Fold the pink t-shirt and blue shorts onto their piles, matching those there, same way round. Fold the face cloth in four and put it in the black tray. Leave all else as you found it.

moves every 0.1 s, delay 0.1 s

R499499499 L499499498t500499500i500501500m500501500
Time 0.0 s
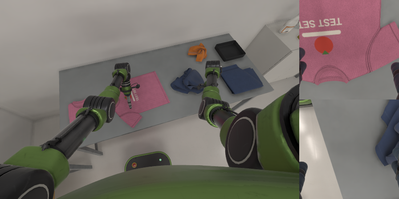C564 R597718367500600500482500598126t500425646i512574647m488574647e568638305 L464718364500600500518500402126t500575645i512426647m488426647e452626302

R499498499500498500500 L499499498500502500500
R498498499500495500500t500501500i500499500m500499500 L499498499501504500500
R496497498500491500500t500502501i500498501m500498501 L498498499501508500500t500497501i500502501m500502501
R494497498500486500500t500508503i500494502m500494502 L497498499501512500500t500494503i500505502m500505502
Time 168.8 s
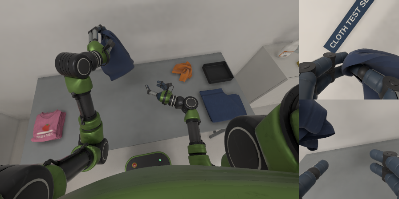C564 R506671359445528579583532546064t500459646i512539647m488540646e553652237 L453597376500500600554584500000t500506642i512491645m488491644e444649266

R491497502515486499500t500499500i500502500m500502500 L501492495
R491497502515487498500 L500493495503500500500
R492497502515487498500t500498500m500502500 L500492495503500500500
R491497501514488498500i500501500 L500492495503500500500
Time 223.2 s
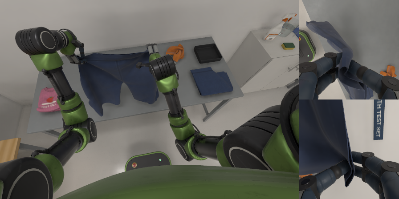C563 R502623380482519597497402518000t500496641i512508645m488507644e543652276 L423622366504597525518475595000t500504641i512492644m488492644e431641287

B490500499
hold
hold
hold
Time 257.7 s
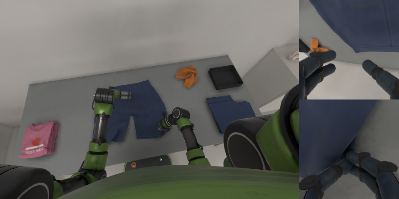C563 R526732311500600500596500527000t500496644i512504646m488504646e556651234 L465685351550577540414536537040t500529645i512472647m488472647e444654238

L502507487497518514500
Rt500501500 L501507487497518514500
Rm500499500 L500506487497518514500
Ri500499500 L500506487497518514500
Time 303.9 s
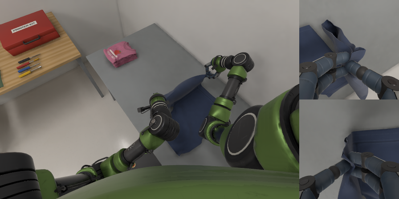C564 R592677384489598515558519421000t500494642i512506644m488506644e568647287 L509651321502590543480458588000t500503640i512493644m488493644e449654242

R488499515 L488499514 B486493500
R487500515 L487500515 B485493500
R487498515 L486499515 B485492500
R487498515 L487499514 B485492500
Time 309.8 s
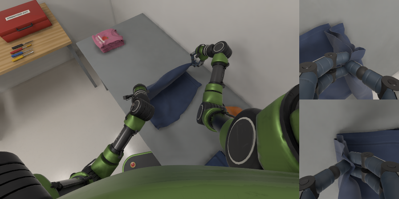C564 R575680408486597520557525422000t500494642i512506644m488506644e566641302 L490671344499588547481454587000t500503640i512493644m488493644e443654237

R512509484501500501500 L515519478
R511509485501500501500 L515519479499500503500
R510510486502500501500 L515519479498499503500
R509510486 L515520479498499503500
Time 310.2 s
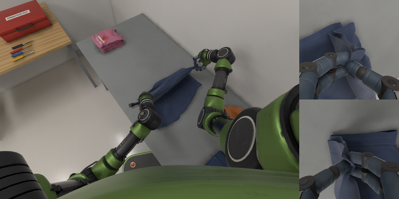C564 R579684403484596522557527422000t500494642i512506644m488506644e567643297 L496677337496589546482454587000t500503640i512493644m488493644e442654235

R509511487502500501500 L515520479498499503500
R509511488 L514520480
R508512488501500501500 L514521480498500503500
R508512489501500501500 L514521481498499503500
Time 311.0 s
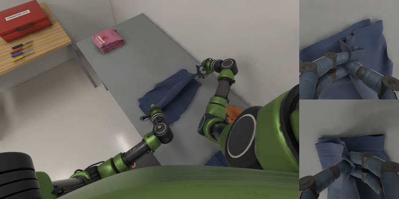C564 R585693396482595525556531424000t500494642i512506644m488506644e568646290 L506692324488590542483457589000t500503640i512493644m488493644e443654237

R506517491502500501500 L514522482497499504500
R505518492502500501500 L515522482496499504500
R505520492502500502500 L515522482496499503500
R505521493 L515522483495499503500
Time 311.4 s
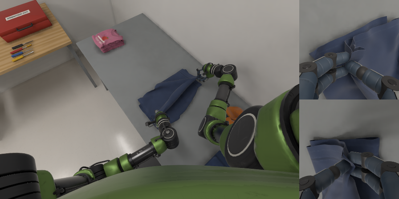C564 R587699393480594527556534424000t500494642i512506644m488506644e568647288 L511700318483591538484459590000t500503640i512493644m488493644e447654239

R504521494502500501500 L513521485495499503500
R502521495502500501500 L512520487495499503500
R501518496502500501500 L509517490495499502500
R500515498 L507513492496500502500
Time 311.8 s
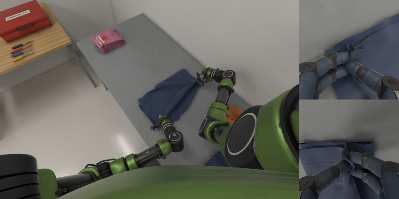C564 R588707391479593529555536425000t500494642i512506644m488506644e568647287 L516708313479592533484464592000t500503640i512493644m488493644e452653241

hold
R499503499
hold
Lm500516492
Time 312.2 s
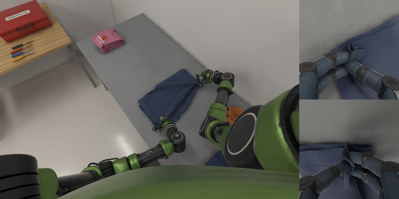C564 R588710391478593530555537425000t500494642i512506644m488506644e569647287 L517710312478593530485466593000t500503640i512493644m488493644e455653242

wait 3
R499500498 L498501495500500498500
R499500497499501499500 L497501491500500497500
R498500496498501499500 L496501489499500496500
R498499496497500498500t500517491i500487494m500487494 L496500490498500495500t500486492i500514493m500514493
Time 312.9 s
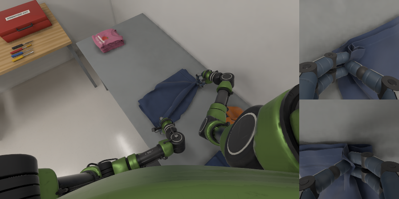C564 R588711391479593529555536425000t500494642i512506644m488506644e568647287 L517711310480593530484467593000t500503640i512493644m488493644e452653241

R499499498496500497500t500513494i500490496m500490496 L497500494496499495500t500491496i500510496m500511496
R499499499495500496500t500512495i500491497m500491497 L498500498495499495500t500492497i500509496m500509496
R499498501494500495500t500507497i500495498m500495498 L499499501495499495500t500497499i500505498m500505498
R498498501494500495500t500497501i500503501m500504501 L499499501494499495500t500506502i500497500m500497500
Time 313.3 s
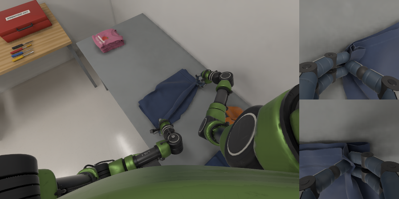C564 R588711390482595525556531423000t500493642i512507644m488506644e568647288 L516711309485596526482472594000t500504641i512493645m488493645e450654241

R498498501494500495500t500488503i500511502m500512502 L498499501494499495500t500515505i500489502m500489502
R498498500493500495500t500490503i500509502m500509502 L497498501494499494500t500513505i500492502m500491502
R496498500493500495500t500486502i500513501m500513501 L497498502493499494500t500516503i500487502m500487502
R495497499492500495500t500494501i500505501m500505501 L497498503492499495500t500505500i500496500m500495500
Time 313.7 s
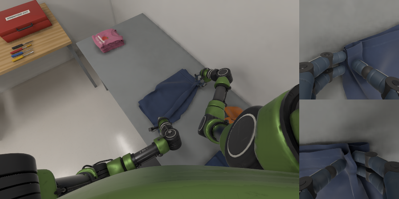C564 R588711390487597518557522421013t500485645i512514646m488515646e568647289 L516711309490598519479479596013t500515645i512485646m488485646e449654240

R494497499492500494500t500491500i500509500m500508500 L497498504491499495500t500509500i500490500m500490500
R493496498492500494500t500496500i500504500m500503500 L496498505491498496500t500502500i500497500m500497500
R493497498492500493500t500493500i500507500m500507500 L496498505491498496500t500509500i500491500m500491500
R493497497491500493500t500497500i500504500m500504500 L496497504490499496500t500503500i500497500m500497500
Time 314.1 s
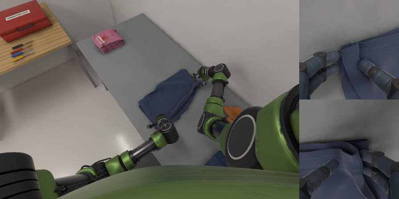C564 R586710390493599509558511420031t500475646i512523646m488523647e567646292 L515710310496600509477490597031t500525646i512476647m488476647e449654241

R494497498490500493500t500495500i500506500m500506500 L497498503489499495500t500507500i500493500m500493500
R496497498490500492500i500504500 L497498502488499495500t500503500i500497500m500497500
R497499499488500491500t500497500i500503500 L499500501486499495500t500505500i500495500m500495500
R499501497487500490500 L500501499485500496500
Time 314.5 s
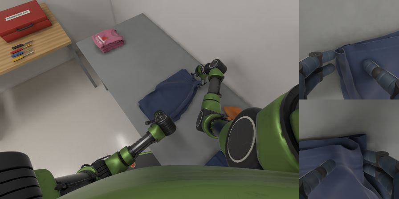C564 R585710390502600497559497419042t500470646i512529647m488529647e565645295 L515710311501600496475504597044t500531646i512470647m488470647e450653243

R501500497488500491500 L502501496486500496500
R503500493491500494500 L503500493490500497500
R506499490495500496500 L506500488494500498500
R509499485 L509500483
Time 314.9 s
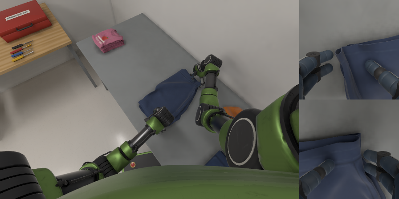C564 R585710388512598483558480421045t500469646i512530647m488530647e565642300 L515710310506598480475521595049t500534646i512468647m488467647e453653246

R512498482499500499500 L513499479
R513498480 L515499476499500500500
R514499480 L515499476
R514499479 L515499476
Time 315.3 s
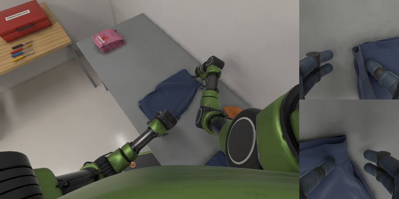C564 R589710383513597481557477421045t500468646i512530647m488530647e565644297 L519710304506597478476523594049t500534646i512467647m488467647e453653245

R513497481 L513497479
R510494482501501500500 L511495481501501500500
R508490484502502501500 L508490483503502500500
R506486485503502502500 L506486486505503501500
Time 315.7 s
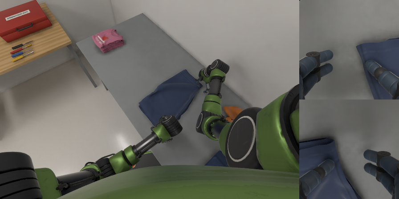C564 R594709376513597482557478421045t500468646i512530647m488530647e565646291 L525709296506597478476523594050t500534646i512467647m488467647e453653244

R504485488504502503500 L504485489505502501500
R502487491503502503500 L503487492504502501500
R501492495 L501492495
hold
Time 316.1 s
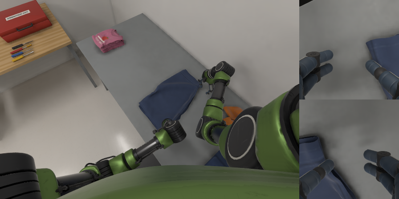C563 R595705373510599486556483419045t500468646i512530647m488530647e565648287 L526705293504598483479517596050t500534646i512467647m488467647e453653243

hold
L500499499
hold
hold
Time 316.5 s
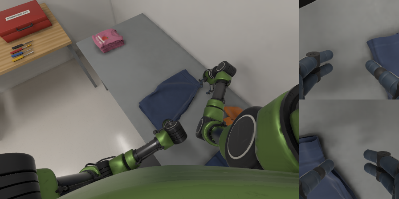C564 R596704372509599485555483418045t500468646i512530647m488530647e565648287 L526704293504599483479517596050t500534646i512467647m488467647e453653243

hold
R496492499502500500500 L496493502501500500500
R492485500503500501500 L493485505503499501500t500498500i500501500m500501500
R486474500504500502500 L489475509505498501500t500499500
R482468501505500503500 L486469513506498501500t500498500
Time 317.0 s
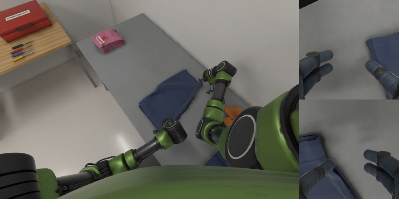C564 R594702373509599487555484418045t500468646i512530647m488530647e565648286 L525702293504599484479516596049t500534646i512467647m488467647e452653242

R477470502505500503500 L483471519505498501500t500499500
R473476504505500503500 L481477524505497502500
R470485505 L480486528504497502500
R469491506503500502500 L480492530504496502500i500501500m500501500
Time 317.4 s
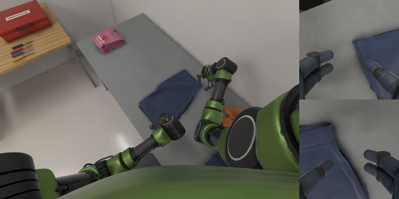C563 R586692374505600494556492417045t500468646i512530647m488530647e562649284 L520692301503600491475509596047t500532646i512468647m488468647e452653243

R468495507503499502500 L480495533503496501500
R467496507 L479496534503495501500
R466496508502499501500 L479496536503495501500
R465497509502500501500 L478497537503495501500
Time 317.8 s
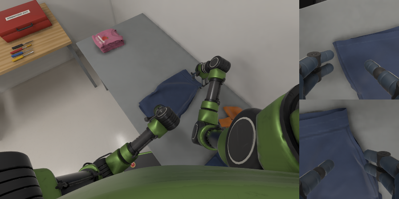C564 R577691376504600496556495418045t500468646i512530647m488530647e560650283 L514691311502600494471506595047t500532646i512469647m488469647e452653245

R465497510502499502500 L477497538503495501500
R464497510502499502500 L476498539503495501500
R463497511 L476497541502494501500
R462498511502499501500 L475498543502494501500
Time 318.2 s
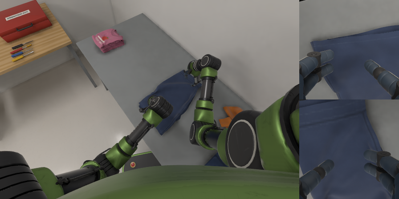C564 R565690380502600498557497418045t500468646i512530647m488530647e557650283 L506690325501600497465503594046t500532646i512469647m488469647e454653248

R461498513 L475498545502493500500
R460498513502499501500 L474499547502493500500
R459498514501498501500 L474498549502493500500
R459498514501498501500 L473498550502493501500
